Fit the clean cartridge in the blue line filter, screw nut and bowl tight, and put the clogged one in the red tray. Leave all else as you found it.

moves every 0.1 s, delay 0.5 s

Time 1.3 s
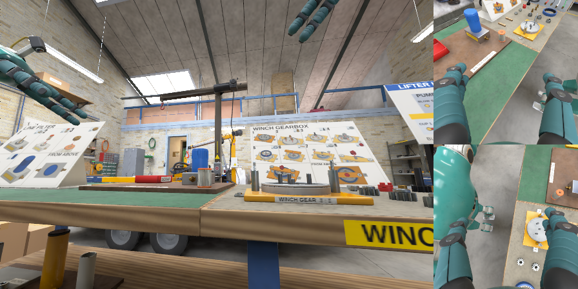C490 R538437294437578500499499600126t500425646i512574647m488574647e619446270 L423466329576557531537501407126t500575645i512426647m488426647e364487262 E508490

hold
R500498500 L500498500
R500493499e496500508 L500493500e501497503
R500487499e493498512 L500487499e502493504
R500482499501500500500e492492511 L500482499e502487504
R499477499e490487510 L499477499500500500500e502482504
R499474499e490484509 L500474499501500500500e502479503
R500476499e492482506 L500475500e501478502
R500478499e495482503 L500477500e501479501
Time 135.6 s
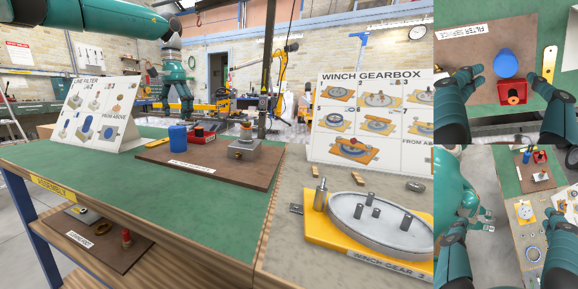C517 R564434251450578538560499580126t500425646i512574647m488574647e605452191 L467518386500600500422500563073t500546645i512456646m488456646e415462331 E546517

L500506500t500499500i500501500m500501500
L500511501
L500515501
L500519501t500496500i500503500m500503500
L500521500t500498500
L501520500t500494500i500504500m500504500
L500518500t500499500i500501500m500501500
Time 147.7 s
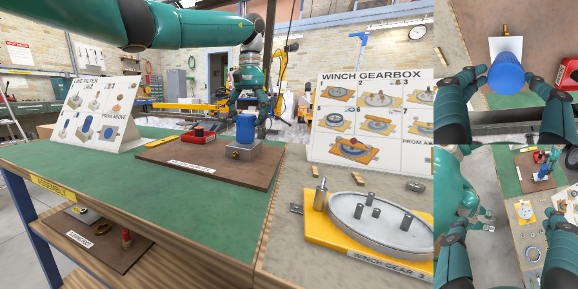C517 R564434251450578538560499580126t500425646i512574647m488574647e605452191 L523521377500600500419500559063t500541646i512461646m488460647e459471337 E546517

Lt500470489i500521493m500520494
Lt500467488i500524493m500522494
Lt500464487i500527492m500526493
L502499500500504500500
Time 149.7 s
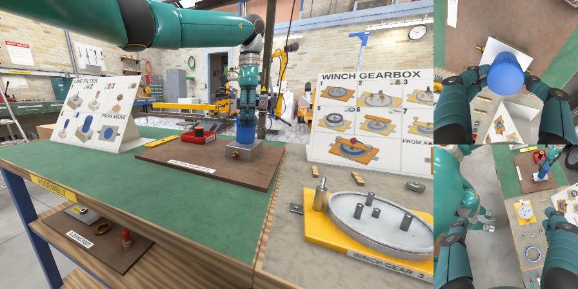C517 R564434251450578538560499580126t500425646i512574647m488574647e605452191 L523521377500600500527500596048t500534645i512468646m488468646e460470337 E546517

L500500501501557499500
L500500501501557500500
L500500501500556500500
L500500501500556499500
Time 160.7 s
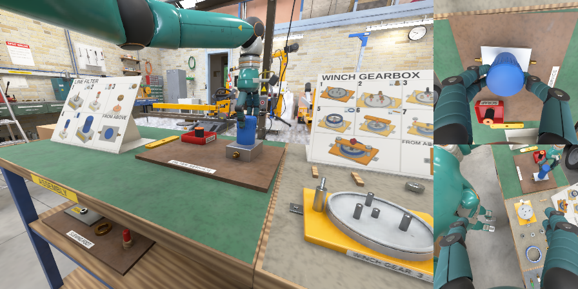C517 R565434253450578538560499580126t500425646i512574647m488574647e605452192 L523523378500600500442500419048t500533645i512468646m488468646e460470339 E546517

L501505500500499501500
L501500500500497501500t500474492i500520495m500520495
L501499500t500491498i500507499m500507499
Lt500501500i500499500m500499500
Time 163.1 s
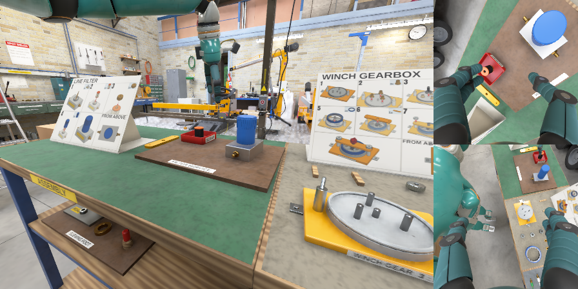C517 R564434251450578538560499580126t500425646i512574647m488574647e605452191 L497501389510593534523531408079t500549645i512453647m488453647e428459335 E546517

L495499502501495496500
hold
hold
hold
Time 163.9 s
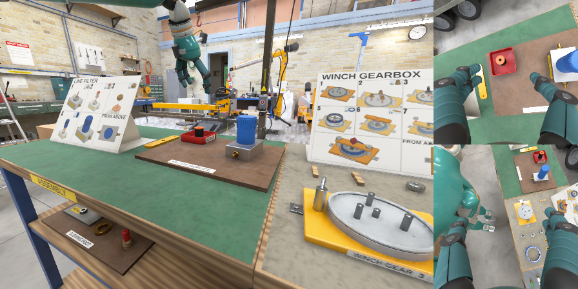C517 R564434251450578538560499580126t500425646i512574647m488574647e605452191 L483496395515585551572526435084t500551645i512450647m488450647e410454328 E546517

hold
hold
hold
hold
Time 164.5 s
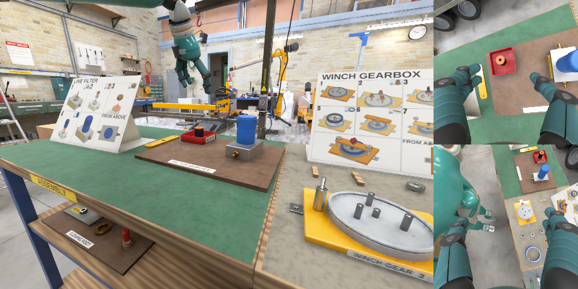C517 R564434251450578538560499580126t500425646i512574647m488574647e605452191 L483496395515585550572526435084t500551645i512450647m488450647e410454328 E546517

done
